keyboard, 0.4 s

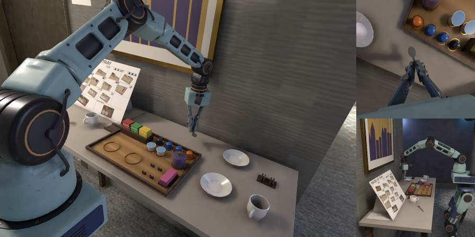R 111 442 772, 0 100 1, -98 0 -20, 7. Base. Camera 521, 5 46 89, 99 -10 0

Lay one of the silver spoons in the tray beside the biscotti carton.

> a14 r23 s25 q16 x2
